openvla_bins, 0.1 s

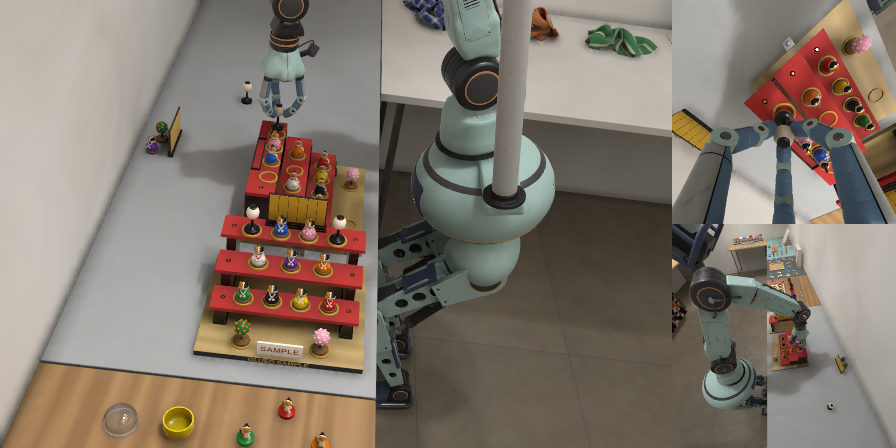R -123 -245 1665, -12 77 63, 29 63 -72, 17, tips 0 -17 146, 15 8 146, -14 7 145. Base. Camera 1808, 11 -77 -63

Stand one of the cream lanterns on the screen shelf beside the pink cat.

128 128 128 128 128 128 4 128 128 128 128 128 128 128 128 128 128 128 128
